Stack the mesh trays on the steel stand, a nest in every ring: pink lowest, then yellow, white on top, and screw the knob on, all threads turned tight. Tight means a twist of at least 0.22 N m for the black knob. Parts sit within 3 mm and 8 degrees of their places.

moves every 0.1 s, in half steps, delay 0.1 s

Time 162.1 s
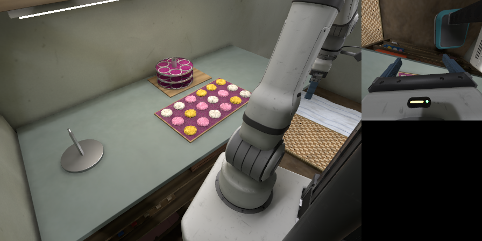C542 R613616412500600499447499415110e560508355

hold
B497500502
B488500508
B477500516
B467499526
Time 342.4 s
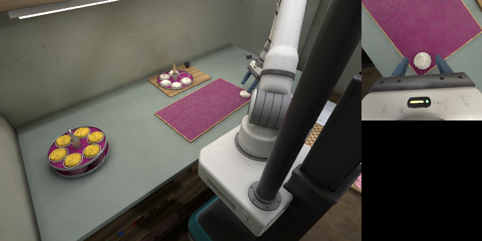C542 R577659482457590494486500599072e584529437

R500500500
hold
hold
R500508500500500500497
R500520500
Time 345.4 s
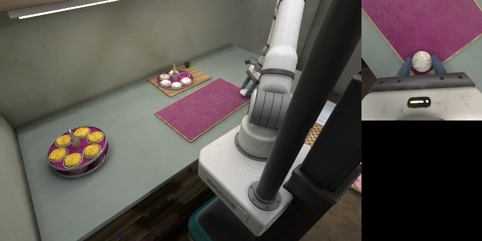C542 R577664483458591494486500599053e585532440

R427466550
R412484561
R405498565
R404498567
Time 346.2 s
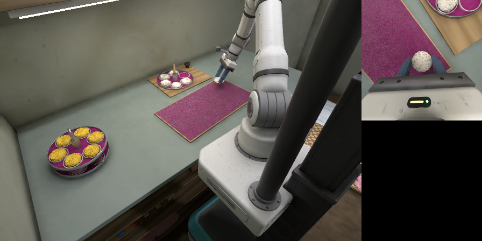C542 R542658507459591493486501599053e565535447

R405498565
R405496565
R405498565
R405498565
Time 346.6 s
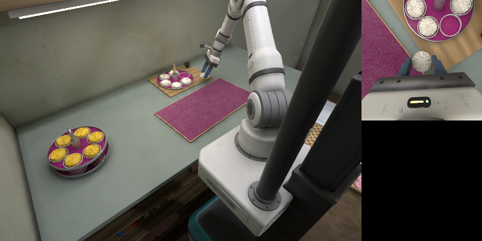C542 R520657522459591493486501599053e553544454

R405498565
R407498564
R418502558
R433510547
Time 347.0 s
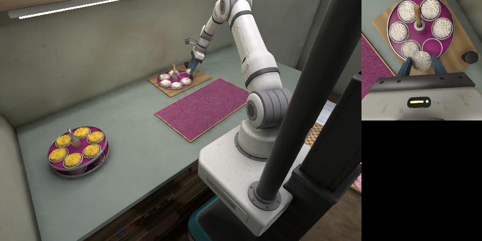C542 R504657533459591493486501599053e545552459

R456514530
R477516517
R492510506
hold
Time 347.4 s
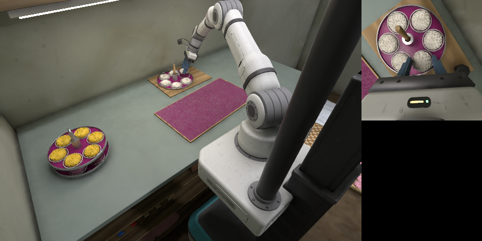C542 R495660538459591493486501599053e540562463

R500500500501500501500
hold
hold
R501508501
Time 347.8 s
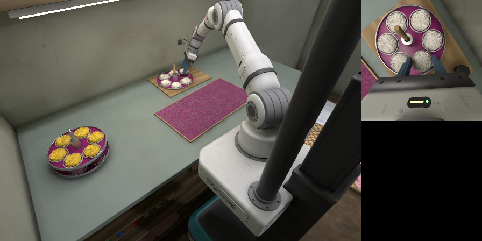C542 R495660539458591494486500599053e539562463

R501516501
R501524501
R500524500
R500520500
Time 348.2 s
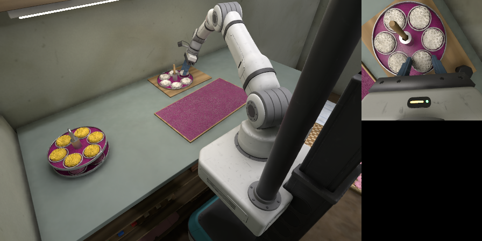C542 R495664539458591494486500599053e539564464

R500514500500500500508
hold
R501502499
hold
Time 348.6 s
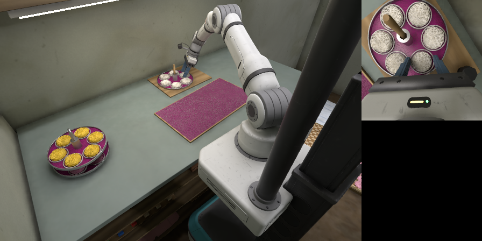C542 R495667539458591494486500599061e539566465

hold
R500500500
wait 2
R500488500
R499472499499500501497
R490446491499500504500
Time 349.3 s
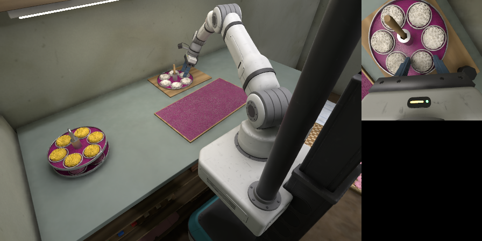C542 R495665539458591494486500599061e539565464

R478426483499500507500
R462416471499500510497
R450420460499502513500
R450432460499502513497
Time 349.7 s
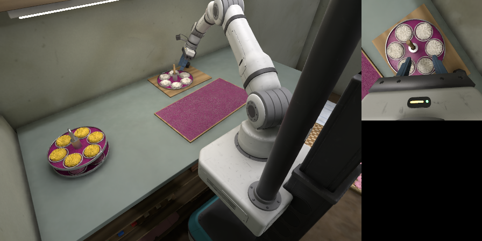C542 R490651535453588493486500599056e539557460

R459444465498500511500
R472462477499500507497
R481478485499500504500
R488490492499500501497
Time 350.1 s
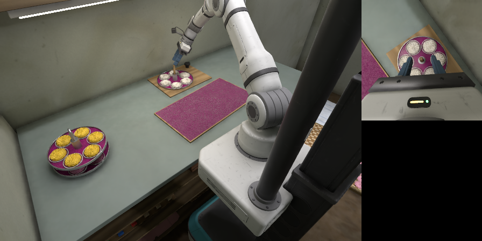C542 R482641528448585493487500599050e537547454

hold
R500500500500500500497
hold
hold
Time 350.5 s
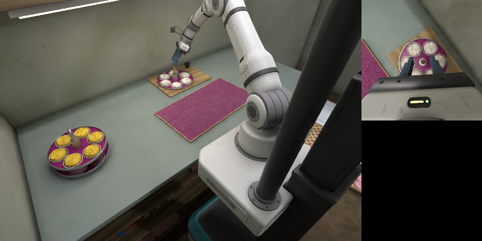C542 R481640528447585493487500599044e537547453

hold
R501512501
R500530500
R501560501
R500582500500500500493
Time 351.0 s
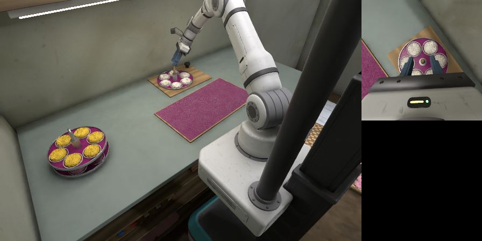C542 R482643528447585493487500599044e537548454

R503588500
R501578501
R501556501
R500536500
